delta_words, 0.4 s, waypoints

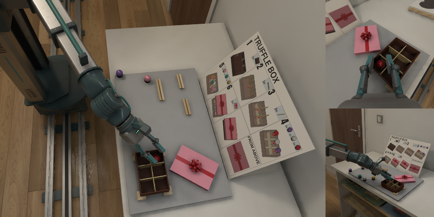R 51 763 241, 68 57 -46, -57 0 -82, 33. Camera 837, 8 88 47, 100 -9 0

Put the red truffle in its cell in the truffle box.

R right 7 up 3 near 3 tipaway 1 ccw 4 tipleft 2 close 26
